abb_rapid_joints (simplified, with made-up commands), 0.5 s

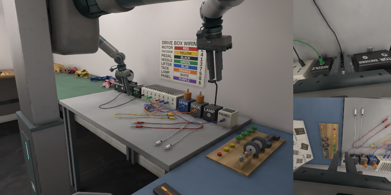R joints 106 87 -114 131 -106 74 -129, 449 -464 295, 24 -1 -97, 9 100 1, 23. L joints 80 50 -122 90 -113 41 -125, 625 391 47, 23 0 -97, 0 100 0, 13. Torso joints 873. Base. Camera -338 -924 460, 64 72 -28, 75 -66 0
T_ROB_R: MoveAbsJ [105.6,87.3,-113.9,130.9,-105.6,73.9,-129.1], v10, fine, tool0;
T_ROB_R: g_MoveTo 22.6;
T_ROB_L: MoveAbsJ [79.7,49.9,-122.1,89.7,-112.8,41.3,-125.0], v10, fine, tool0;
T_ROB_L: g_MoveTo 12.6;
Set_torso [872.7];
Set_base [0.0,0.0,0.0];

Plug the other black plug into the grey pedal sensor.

T_ROB_R: MoveAbsJ [105.7,87.4,-113.8,130.9,-105.6,74.0,-129.1], v10, fine, tool0;
T_ROB_L: MoveAbsJ [79.5,50.0,-121.9,90.1,-113.7,41.4,-124.3], v10, fine, tool0;
T_ROB_L: g_MoveTo 0.0;
Set_base [0.2,0.0,0.0];
